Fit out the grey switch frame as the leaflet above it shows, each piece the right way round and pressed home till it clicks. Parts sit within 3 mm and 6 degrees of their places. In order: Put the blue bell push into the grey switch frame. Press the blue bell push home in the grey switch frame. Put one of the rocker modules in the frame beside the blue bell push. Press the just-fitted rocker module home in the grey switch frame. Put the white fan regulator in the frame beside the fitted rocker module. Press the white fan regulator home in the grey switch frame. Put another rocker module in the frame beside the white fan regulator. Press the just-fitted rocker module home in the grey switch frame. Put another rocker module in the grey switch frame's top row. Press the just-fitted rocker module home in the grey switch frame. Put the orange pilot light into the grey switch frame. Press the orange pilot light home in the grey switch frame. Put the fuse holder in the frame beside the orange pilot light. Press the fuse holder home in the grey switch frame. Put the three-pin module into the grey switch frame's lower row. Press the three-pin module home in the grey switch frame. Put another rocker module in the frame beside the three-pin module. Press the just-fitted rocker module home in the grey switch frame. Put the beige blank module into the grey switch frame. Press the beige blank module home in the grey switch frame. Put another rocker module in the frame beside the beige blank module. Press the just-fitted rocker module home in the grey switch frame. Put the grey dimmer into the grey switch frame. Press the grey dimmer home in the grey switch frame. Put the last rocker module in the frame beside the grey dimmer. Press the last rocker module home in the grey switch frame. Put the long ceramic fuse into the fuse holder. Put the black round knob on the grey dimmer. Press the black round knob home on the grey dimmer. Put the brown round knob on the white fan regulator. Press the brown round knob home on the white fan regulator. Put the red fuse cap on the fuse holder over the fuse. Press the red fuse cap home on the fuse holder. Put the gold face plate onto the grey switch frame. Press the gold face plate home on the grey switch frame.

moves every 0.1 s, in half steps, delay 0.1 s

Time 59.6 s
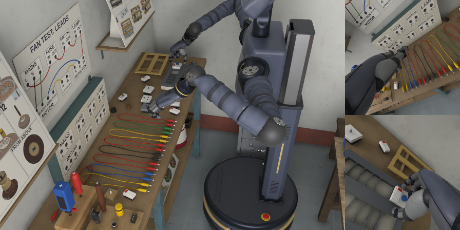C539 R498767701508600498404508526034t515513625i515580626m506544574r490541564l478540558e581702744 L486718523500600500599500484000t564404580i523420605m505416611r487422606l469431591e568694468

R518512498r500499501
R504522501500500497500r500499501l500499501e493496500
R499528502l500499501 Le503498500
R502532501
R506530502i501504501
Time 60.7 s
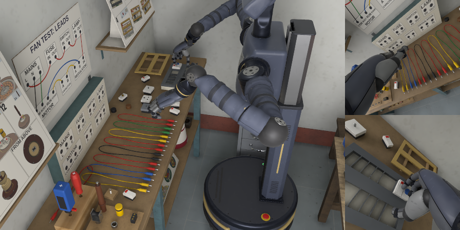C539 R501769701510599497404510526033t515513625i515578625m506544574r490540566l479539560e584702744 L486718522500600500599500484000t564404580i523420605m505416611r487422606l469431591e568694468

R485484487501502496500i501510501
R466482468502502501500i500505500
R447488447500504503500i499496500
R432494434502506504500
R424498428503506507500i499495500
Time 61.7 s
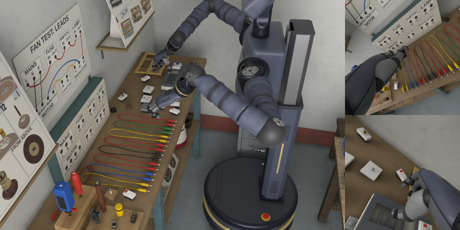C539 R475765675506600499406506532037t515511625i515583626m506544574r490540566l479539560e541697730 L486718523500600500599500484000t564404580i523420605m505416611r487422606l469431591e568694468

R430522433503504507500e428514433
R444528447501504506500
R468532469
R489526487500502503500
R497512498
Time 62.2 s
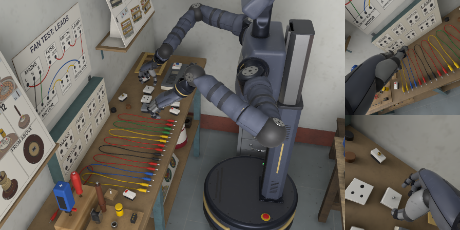C539 R456772657501600500407501536037t515511625i515583626m506544574r490540566l479539560e523701714 L485718523500600500599500484000t564404580i523420605m505416611r487422606l469431591e568694468

hold
hold
hold
R503508500499498502500
R506518499
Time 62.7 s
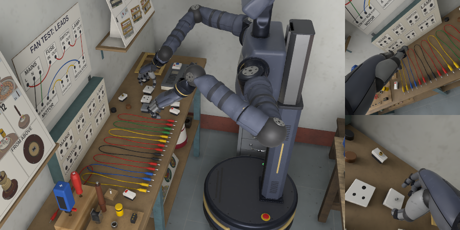C539 R456773657500600500407500537037t515511625i515583626m506544574r490540566l479539560e523702713 L486718523500600500599500484000t564404580i523420605m505416611r487422606l469431591e568694468

R506526499
R501528498t500503500i500497500
R498520499t500511500i500489500
R500512500i500489500
Rt500509500i500494500
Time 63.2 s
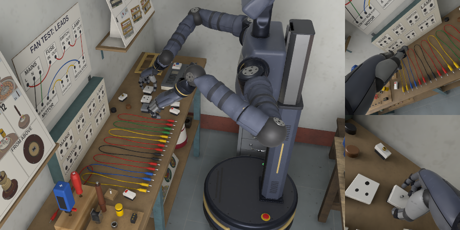C539 R456779657500600500407500536032t515514625i515579626m506544574r490540566l479539560e523706712 L486718523500600500599500484000t564404580i523420605m505416611r487422606l469431591e568694468

Rt500499499i501496499
Rt500504499i501490498m500500499r500500498l500500499
Rt501509498i502485497m500500497r500500497l501500497
Rt501513498
R502498501t501514498i501487498m500500497r500500497l501501497
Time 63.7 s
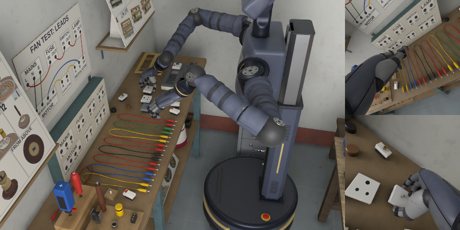C539 R456780657499600500407500536026t515517624i515573625m506544573r490540565l479539558e523706712 L486718523500600500599500484000t564404580i523420605m505416611r487422606l469431591e568694468

R502486501m500500497r500500497l501501497
R504472505500498500500m500500497r500500497
R517458517m500500497r500500497l500500498e516470522
R533452533503498502500
R551460549505496504500m500500497r500501497l500500498
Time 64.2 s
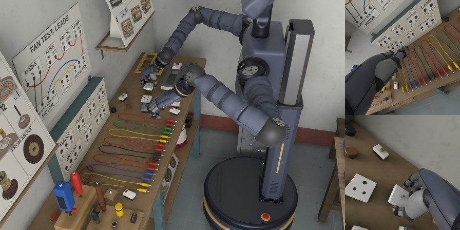C539 R457776658500600500406500535025t515518624i515573626m506544568r490540561l479540554e525703715 L486718523500600500599500484000t564404580i523420605m505416611r487422606l469431591e568694468

R563474560506494502500
R565486567506494502500m500500497l500501498
R565494567505494504500e580490560
R566498565505494504500m500501498r499501499
R568500564506494502500
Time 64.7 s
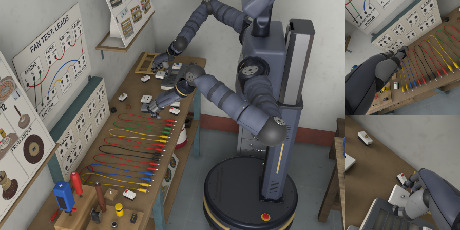C539 R474768675496600505405494531025t515518624i514573626m506544564r490541557l479541552e543699731 L486718523500600500599500484000t564404580i523420605m505416611r487422606l469431591e569693468

R563504560504494501500
R553504553504494501500r500501499l500501499
R538506540504496501500
R526508526
R513506512
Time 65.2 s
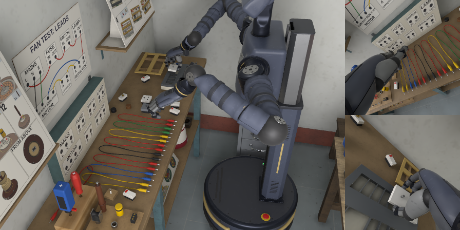C539 R490768690493599509404491525026t515518624i514573626m506545563r490542556l478542551e566700741 L486718523500600500599500484000t564404580i523420605m505416611r487422606l469431591e569693468

hold
R500500500500500500500
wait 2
R500502503500500503500
R499506504
R499508504499498502500
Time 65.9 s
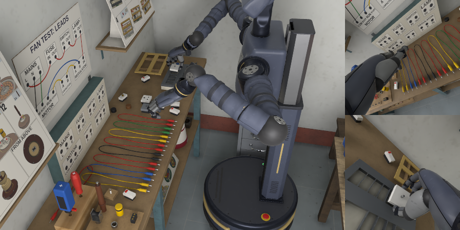C539 R492769692493599510404490525026t515518624i514573626m506545563r490542556l478542551e569701742 L486718523500600500599500484000t564404580i523420605m505416611r487422606l469431591e569693468

R499506502
R501504498
R502502497
R502500497498500499500
R501502498497502498500
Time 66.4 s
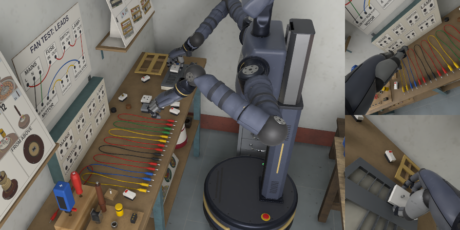C539 R492771692492599509403490524026t515518624i514573626m506545563r490542556l478542551e569702742 L486718523500600500599500484000t564404580i523420605m505416611r487422606l469431591e569693468

R499504502492502494500
R496506505487500491500
R496506505489500492500
R496506505489500495500t501510499i501490498r500501500
R498506503t500503500i500497500
